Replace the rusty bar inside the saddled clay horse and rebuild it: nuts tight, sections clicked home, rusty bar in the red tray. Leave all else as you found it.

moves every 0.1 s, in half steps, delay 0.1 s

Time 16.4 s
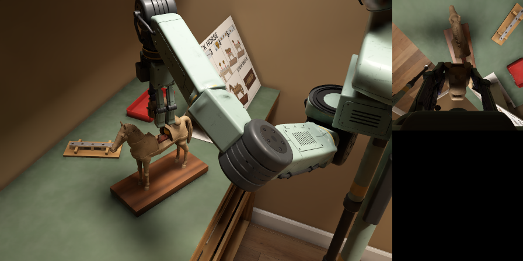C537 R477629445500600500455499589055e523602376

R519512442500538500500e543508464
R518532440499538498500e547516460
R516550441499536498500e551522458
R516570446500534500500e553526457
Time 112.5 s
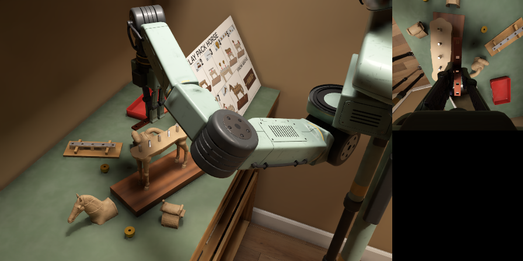C537 R470643467501600500424501565015e511605387

R472530595501492502500
R475534596501492502500
R474538599501492502500
R478540599501492502500
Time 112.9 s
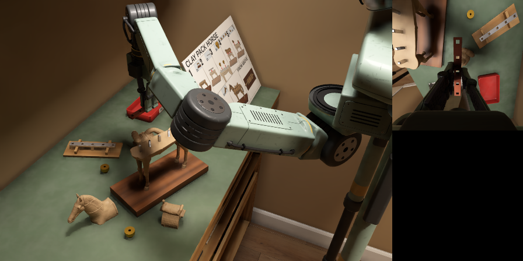C537 R464649488501600499420501560015e501605405

R482540597501492502500
R485542594501492502500
R485544595503492501500
R489544598503492501500
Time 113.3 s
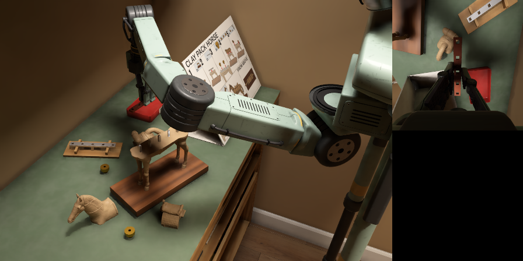C537 R461658509501600499416501554015e494609424

R492546599501492502500
R495546597502492504500
R497546597502492504500
R499548596501490502500
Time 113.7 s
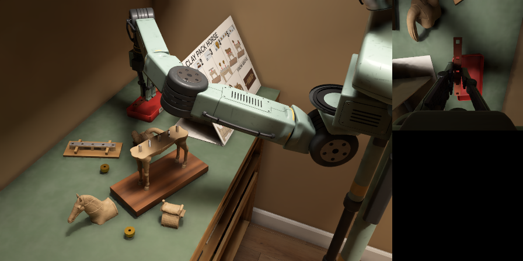C537 R459668531500600500413500549015e492614445

R500546593501488502500
R500538575501488502500
R502526550501488502500
R501516526503492501500
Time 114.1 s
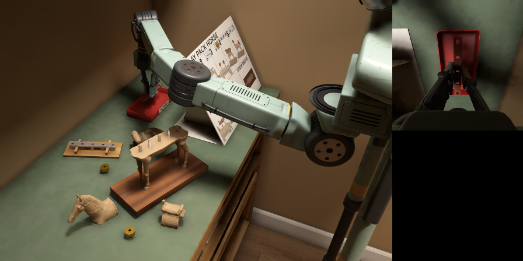C537 R460676549500600499409501541015e494620465

hold
hold
hold
hold
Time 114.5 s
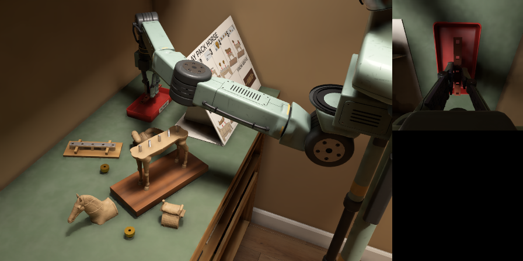C537 R460678551500600500408500539015e495621467

Re506476504
Re512458506
Re514454507
Re515458508
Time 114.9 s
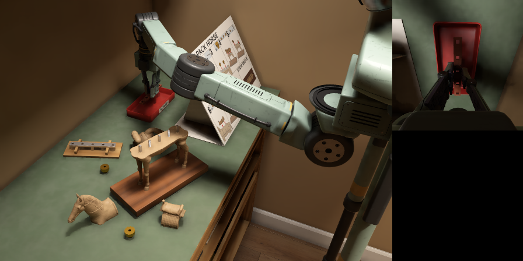C537 R460678551500600500408500539015e496617468

Re517460512
Re520458515
Re521460517
Re522464518
